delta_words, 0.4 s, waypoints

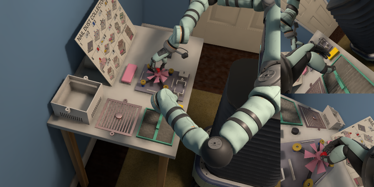R 92 1075 1001, 2 100 0, -97 2 -22, 11, tips 14 28 104, 20 52 105, 5 52 105. L 137 1070 762, 0 100 0, -37 0 -93, 33, tips 13 -16 104, 20 -62 105, 6 -62 105. Base. Camera 1166, 1 78 62, 100 -1 0

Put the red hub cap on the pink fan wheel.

R left 1 down 2 near 1 tipaway 0 close 11t500509497i499495498m501495498 L right 0 tipaway 0 close 1t500501500i500500500m500500500 B500500500
